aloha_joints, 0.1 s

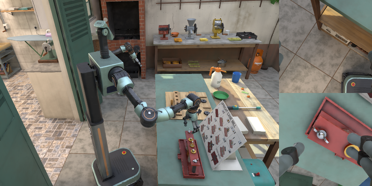R joints 6 66 92 65 -97 88, 431 -548 175, 0 -1 -100, 8 -100 1, 65, tips 0 -41 145, 12 41 147, -12 40 147. L joints 14 62 102 -120 83 -79, 542 488 253, 44 0 -90, 0 -100 0, 126, tips 0 75 145, 12 -74 147, -12 -74 147. Torso joints 823. Base. Camera -297 -1291 1100, 36 76 -53, 89 -45 -4
[0.239, 1.084, 1.781, -2.087, 1.455, -1.384, 1.00, 0.000, 0.075, 0.145, 0.012, -0.074, 0.147, -0.012, -0.074, 0.147, 0.101, 1.149, 1.613, 1.143, -1.685, 1.530, 0.51, 0.000, -0.041, 0.145, 0.012, 0.041, 0.147, -0.012, 0.040, 0.147, 0.823, 0.000, 0.000, 0.000]

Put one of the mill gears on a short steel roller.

[0.250, 1.068, 1.770, -2.098, 1.464, -1.395, 1.00, 0.000, 0.075, 0.145, 0.012, -0.074, 0.147, -0.012, -0.074, 0.147, 0.122, 1.127, 1.604, 1.120, -1.707, 1.530, 0.51, 0.000, -0.041, 0.145, 0.012, 0.041, 0.146, -0.012, 0.040, 0.147, 0.823, 0.005, 0.001, 0.012]
